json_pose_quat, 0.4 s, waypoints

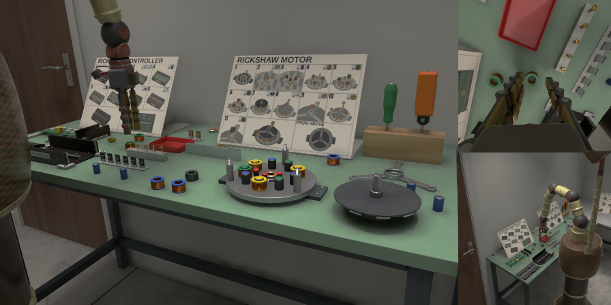R 358 -370 80, -1 -1 -100, -97 22 1, 43. Base. Camera -817 -548 361, 94 -11 -32, -13 -99 -5
{"arm": {"position": [0.358, -0.370, 0.080], "rotation": [0.008, 0.624, -0.782, 0.001], "gripper": 0.043}, "base": [0.000, 0.000, 0.000]}

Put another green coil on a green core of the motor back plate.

{"arm": {"position": [0.371, -0.358, 0.056], "rotation": [0.001, 0.596, -0.803, 0.005]}}
